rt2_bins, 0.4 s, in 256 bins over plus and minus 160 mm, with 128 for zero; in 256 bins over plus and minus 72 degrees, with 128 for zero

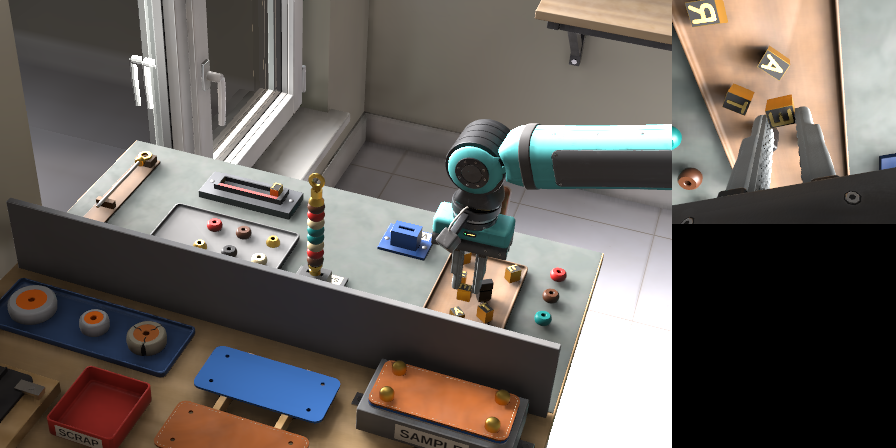R 528 24 52, 0 0 -100, 99 14 0, 19. Base. Camera 137 1263 1127, 35 -71 -60, -89 -46 3

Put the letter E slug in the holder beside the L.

0 174 118 159 128 128 152 229 128 128 128
